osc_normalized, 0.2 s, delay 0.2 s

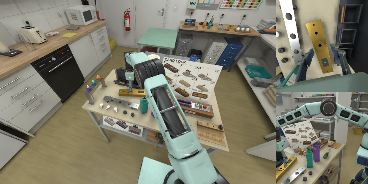R 567 398 68, -1 0 -100, 97 25 -1, 71. Base. Camera -4 159 681, 65 20 -73, 30 -95 0

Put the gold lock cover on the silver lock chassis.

[-0.011, -0.004, -0.107, 0.000, 0.000, 0.000, -0.03, 0.000, 0.000, 0.000]
